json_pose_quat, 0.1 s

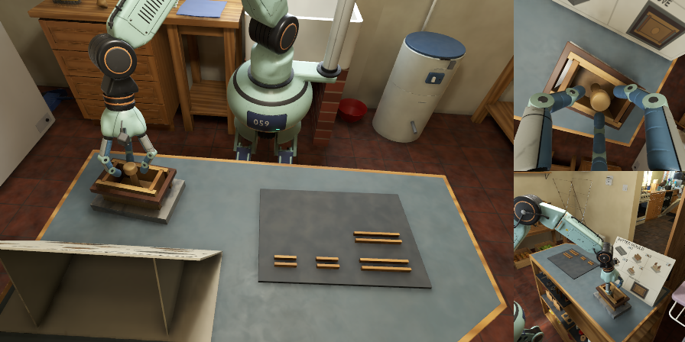R 470 -304 120, 26 -3 -97, -9 -100 1, 48, tips 0 -32 147, 28 16 147, -28 16 146. Base. Camera 944 25 655, -68 -4 -73, -9 100 3
{"arm": {"position": [0.470, -0.304, 0.120], "rotation": [0.009, 0.991, -0.043, 0.130], "gripper": 0.048, "thumb": [0.000, -0.032, 0.147], "index": [0.028, 0.016, 0.147], "middle": [-0.028, 0.016, 0.146]}, "base": [0.000, 0.000, 0.000]}

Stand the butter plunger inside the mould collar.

{"arm": {"position": [0.469, -0.304, 0.142], "gripper": 0.052, "thumb": [0.000, -0.036, 0.147], "index": [0.031, 0.018, 0.147], "middle": [-0.031, 0.018, 0.146]}}
